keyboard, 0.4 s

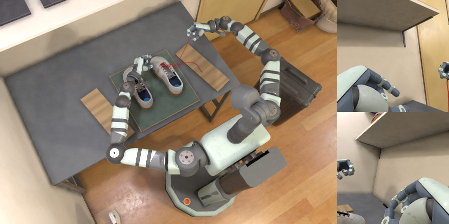R 188 1255 871, -61 55 -57, -78 -51 35, 0, tips 14 35 91, 16 45 92, 6 38 53, -8 36 47. L -6 1230 716, 69 51 52, 25 51 -82, 9, tips 12 -24 105, 13 -55 106, 5 -36 62, -8 -34 55. Base. Camera 2260, 6 94 35, 100 -6 0

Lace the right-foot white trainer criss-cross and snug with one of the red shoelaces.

R> a25 r43 s12 k11 e11 j4 L> d6 r22 w1 i1 q6 l10 x1
